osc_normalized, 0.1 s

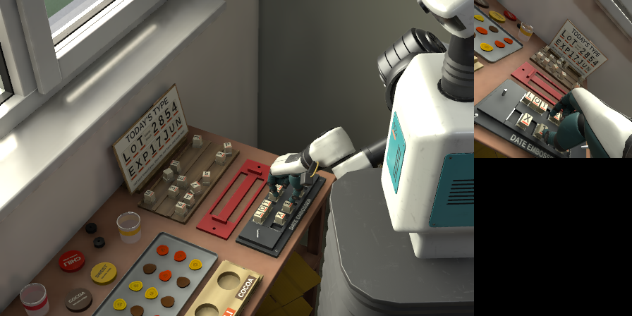R 204 -384 68, 1 -2 -100, 87 -49 2, 15, tips 15 26 124, 15 68 126, 7 43 70, -10 41 61, -22 39 56. Base. Camera 333 821 1275, -1 -74 -67, -100 2 -1

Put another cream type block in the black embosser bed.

[0.107, -0.042, 0.004, 0.019, -0.007, 0.021, 0.69, 0.000, 0.000, 0.000, 0.000, 0.000, 0.000, 0.000, 0.000, 0.000, 0.000, 0.000, 0.000, 0.000, 0.000, 0.000, 0.000, 0.000, 0.000]
